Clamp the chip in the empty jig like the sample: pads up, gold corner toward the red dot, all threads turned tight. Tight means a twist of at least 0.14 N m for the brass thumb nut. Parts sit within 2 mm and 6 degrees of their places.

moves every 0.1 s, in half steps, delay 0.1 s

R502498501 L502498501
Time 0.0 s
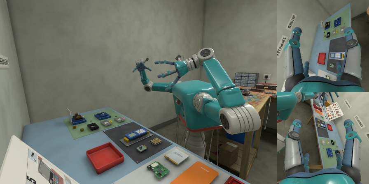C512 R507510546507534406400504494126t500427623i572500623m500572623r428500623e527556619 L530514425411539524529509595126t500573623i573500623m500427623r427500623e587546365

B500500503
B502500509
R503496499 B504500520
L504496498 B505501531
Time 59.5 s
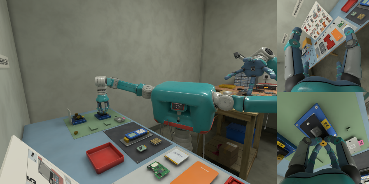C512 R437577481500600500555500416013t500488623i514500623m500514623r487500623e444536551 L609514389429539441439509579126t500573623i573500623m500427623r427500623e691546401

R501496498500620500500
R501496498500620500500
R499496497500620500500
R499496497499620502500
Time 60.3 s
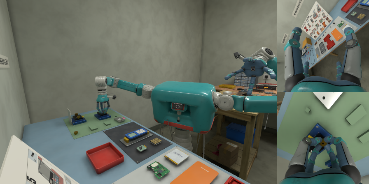C512 R437577481500600500407500464013t500488623i513500623m500514623r487500623e445534551 L609514389429539441439509579126t500573623i573500623m500427623r427500623e691546401

R498496499499620502500
R498494499499620502500e503490499
R498494499499620502500
R498496499500620500500
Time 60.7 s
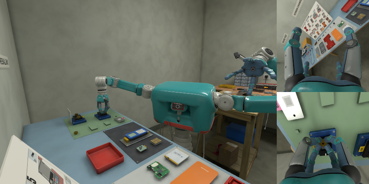C512 R437577481500600500414500551013t500488623i513500623m500514623r487500623e445533552 L609514389429539441439509579126t500573623i573500623m500427623r427500623e691546401

R497496501500620500500
R497496501501612503500
R499494502501570503500
hold
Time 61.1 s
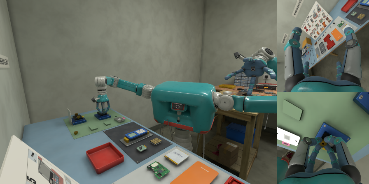C512 R437577481500600500472500596013t500488623i513500623m500514623r487500623e445533551 L609514389429539441439508579126t500573623i573500623m500427623r427500623e691546401

R499496502500504500500
hold
Rt500510495i485500492m501486493r514500493
R499494502500496500500t500503499i495500498m500495498r505500498
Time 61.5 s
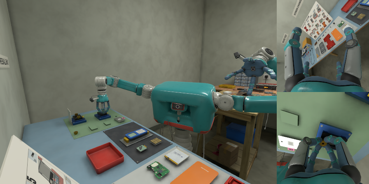C512 R437577480500600500483500599013t500488623i513500623m500514623r487500623e445533551 L609514389429539441439509579126t500573623i573500623m500427623r427500623e691546401

R499494502500492500500t500499500i501500500m500501500r499500500
R499496502500486500500t500498500i502500500m500502500r498500500
R499496502500474500500t500497499i503500499m500503499r497500499
R500498500500438500500t500496499i504500499m500504499r497500499
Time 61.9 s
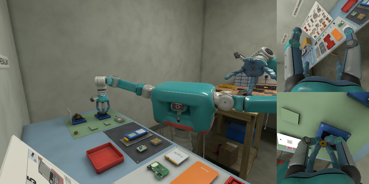C512 R437577481500600500472500596019t500485623i515500623m500517623r484500623e445533551 L609514389429539441439509579126t500573623i573500623m500427623r427500623e691546401

R502498501500400500500t500495500i505500500m500505500r495500500
R502498501500384500500m500503501r495500500e500500500
R502498501498382499500r497500501
R502498501498380499500r499500500
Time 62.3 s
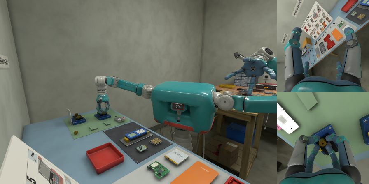C512 R437577480500600500417500556027t500481623i520500623m500521623r479500623e445534551 L609514389429539441439509579126t500573623i573500623m500427623r427500623e691546401

R499498502500380500500t500499500
R499498502500380500500r501500500
R502496501500380500500e501496498
R502498501500380500500
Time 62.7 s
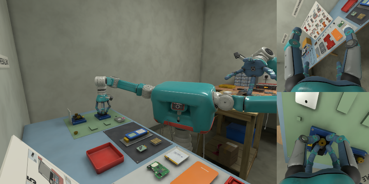C512 R437577481500600500409500460028t500480623i520500623m500521623r479500623e445534551 L609514389429539441439509579126t500573623i573500623m500427623r427500623e691546401

R502496501500382500500
R499498502500382500500
R500498500500380500500
R502498501500380500500
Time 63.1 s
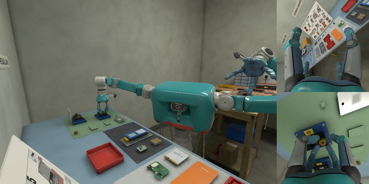C512 R437577481500600500474500404028t500479623i520500623m500521623r479500623e444535551 L609514389429539441439509579126t500573623i573500623m500427623r427500623e691546401

R502498501500380500500
R500498500500382500500e500500500
R500498500501380498500
R502496501500380500500
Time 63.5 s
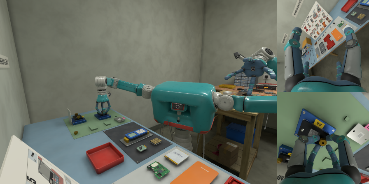C512 R437577480500600500559500419028t500479623i520500623m500521623r479500623e444535551 L609514389429539441439509579126t500573623i573500623m500427623r427500623e691546401

R502496501500382500500
R501498503500382500500
R500498500498380499500
R500498500500380500500e500498500
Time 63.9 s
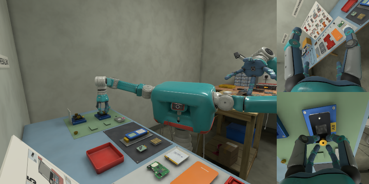C512 R437577481500600500600500495028t500479623i520500623m500521623r479500623e444537551 L609514389429539441439509579126t500573623i573500623m500427623r427500623e691546401

R500496500500380500500
R502496501500380500500
R501498503500380500500
R502498501498382499500
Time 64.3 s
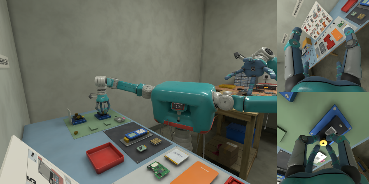C512 R437577481500600500566500575028t500479623i520500623m500521623r479500623e444537551 L609514389429539441439509579126t500573623i573500623m500427623r427500623e691546401

R502498501498390499500
R499498502500430500500
hold
R502496501500496500500
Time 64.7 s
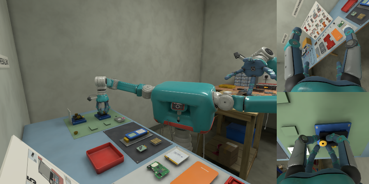C512 R437577481500600500519500598028t500479623i520500623m500521623r479500623e443538551 L609514389429539441439509579126t500573623i573500623m500427623r427500623e691546401

hold
Rt500504500i497500500m500495500r505500500
R500498500500504500500i496500500m500494500
R500498500500508500500t500505500i496500500m500494500r506500500
R500498500500514500500t500505500i496500500m500494499r506500499
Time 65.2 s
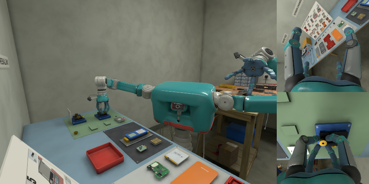C512 R437577480500600500520500598021t500483623i518500623m500517624r483500623e443538551 L609514389429539441439509579126t500573623i573500623m500427623r427500623e691546401

R502498501500526500500t500505500i496500500m500499499r506500499e502494501
R502498501500562500500t500505500i495500500r501500499
R500498500500600500500t500502499i497500499m500494498r504500498
R499498502500616500500t500506496i489500494m500486494r510500495
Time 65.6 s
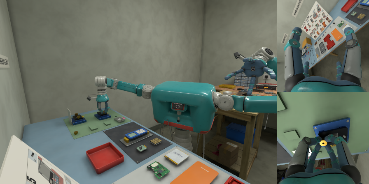C512 R437577480500600500552500585017t500487624i516500624m500517624r485500623e444537551 L609514389429539441439508579126t500573623i573500623m500427623r427500623e691546401

R501498503502620501500t500509495i485500492m500483492r515500493
R502496501502620501500i486500492r514500493e502492501
R500496500499620502500i487500493
R502496501499618502500
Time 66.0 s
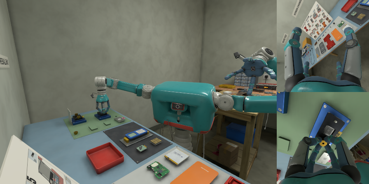C512 R437577481500600500599500512014t500487623i514500623m500514623r487500623e444536551 L609514389429539441439509579126t500573623i573500623m500427623r427500623e691546401

R502496501500618500500t500509495i486500492
R501496498500620500500t500508495i487500493m500486493r512500494
R501496498500620500500t500509495i486500492m500485492r513500493
R501496498500620500500t500510494i484500491m500483491r515500492e502490497
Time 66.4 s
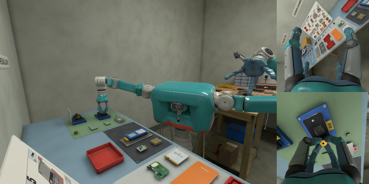C512 R437577481500600500572500431014t500487623i514500623m500514623r487500623e444536551 L609514389429539441439509579126t500573623i573500623m500427623r427500623e691546401

R501496498500620500500t500512493i482500489m500482490r517500491
R501496498500620500500t500513493i481500489m500481489r517500490
R501496498500620500500
R501496498500620500500
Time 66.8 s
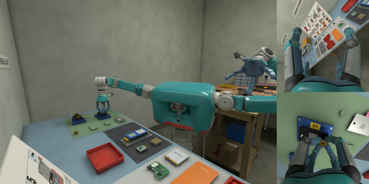C512 R437577481500600500502500400013t500487623i514500623m500514623r487500623e444535551 L609514389429539441439509579126t500573623i573500623m500427623r427500623e691546401

R501496498499620502500
R499496497499618502500
R499496497500620500500
R499496497500620500500
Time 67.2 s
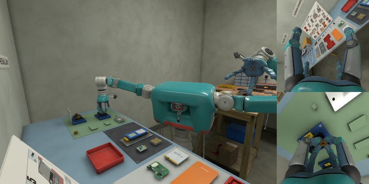C512 R437577481500600500417500444013t500487623i514500622m500514623r487500623e444535551 L609514389429539441439509579126t500573623i573500623m500427623r427500623e691546401

R499496497499620502500e502494501
R498496499499620502500
R498494499499620502500
R498496499500620500500
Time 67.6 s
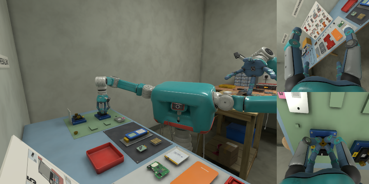C512 R437577481500600500405500530013t500487623i513500622m500514623r487500623e445534551 L609514389429539441439509579126t500573623i573500623m500427623r427500623e691546401

R498496499500620500500
R498494499499620502500e502494501
R498494499499612502500
R497496501499572502500
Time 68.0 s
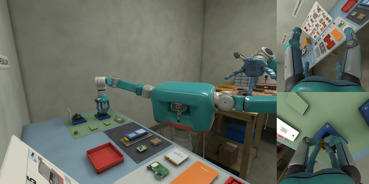C512 R437577481500600500463500593013t500488623i513500622m500514623r487500623e445533551 L609514389429539441439509579126t500573623i573500623m500427623r427500623e691546401

hold
hold
R499494502500500500500
hold
